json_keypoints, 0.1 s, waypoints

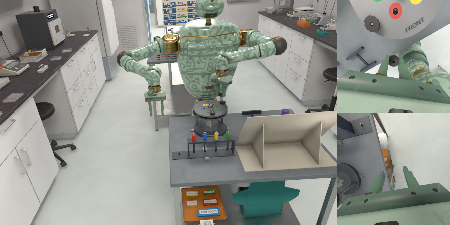R 480 -348 146, 20 0 -98, 0 -100 0, 50. L 340 31 161, 1 0 -100, -73 -68 -1, 25. Base. Camera 1685 -284 821, -87 0 -49, 4 100 -7
{"right": {"points": [455.8, -348.5, 263.4, 480.0, -313.2, 145.9, 480.2, -383.2, 145.8]}, "left": {"points": [338.4, 30.8, 280.7, 323.2, 15.8, 160.5, 356.1, 46.6, 160.9]}, "base": [0.0, 0.0, 0.000]}

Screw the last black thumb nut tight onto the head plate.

{"right": {"points": [456.7, -349.1, 263.4, 480.0, -313.4, 145.9, 480.5, -383.4, 145.6]}, "left": {"points": [394.3, -65.6, 318.6, 394.0, -75.4, 198.6, 397.0, -55.7, 198.6]}, "base": [0.1, 0.2, 0.000]}
